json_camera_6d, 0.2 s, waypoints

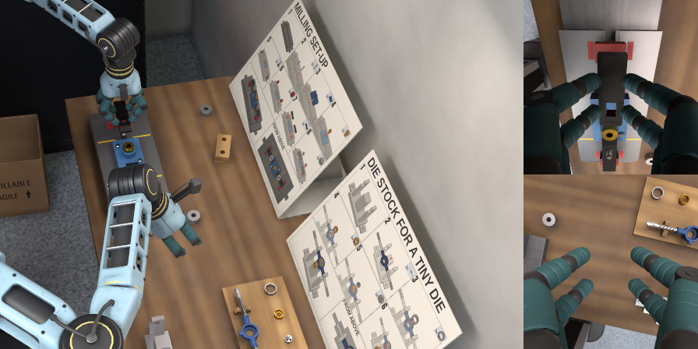R -151 114 1655, 29 44 85, 50 69 -53, 38, tips 19 -27 131, 19 27 131, -19 27 131, -19 -27 131. L -311 -135 1940, -8 63 77, 96 -17 24, 19, tips 19 18 129, 19 -17 130, -19 -17 130, -19 18 130. Base. Camera 2387, 8 -64 -76
{"right": {"position": [-0.151, 0.114, 1.655], "rotation": [0.816, -0.578, 0.015, 0.498, 0.689, -0.527], "gripper": 0.038, "thumb": [0.019, -0.027, 0.131], "index": [0.019, 0.027, 0.131], "middle": [-0.019, 0.027, 0.131], "ring": [-0.019, -0.027, 0.131]}, "left": {"position": [-0.311, -0.135, 1.940], "rotation": [-0.280, -0.757, 0.590, 0.956, -0.166, 0.241], "gripper": 0.019, "thumb": [0.019, 0.018, 0.129], "index": [0.019, -0.017, 0.130], "middle": [-0.019, -0.017, 0.130], "ring": [-0.019, 0.018, 0.130]}, "base": [0.000, 0.000, 0.000]}

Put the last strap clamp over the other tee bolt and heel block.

{"right": {"position": [-0.150, 0.114, 1.656], "rotation": [0.816, -0.578, 0.015, 0.498, 0.689, -0.527], "gripper": 0.038, "thumb": [0.019, -0.027, 0.130], "index": [0.019, 0.027, 0.131], "middle": [-0.019, 0.027, 0.131], "ring": [-0.019, -0.027, 0.131]}, "left": {"position": [-0.311, -0.130, 1.945], "rotation": [-0.279, -0.755, 0.593, 0.956, -0.160, 0.246], "gripper": 0.004, "thumb": [0.019, -0.007, 0.117], "index": [0.019, 0.022, 0.104], "middle": [-0.019, 0.023, 0.103], "ring": [-0.019, -0.020, 0.104]}, "base": [0.000, 0.000, 0.000]}
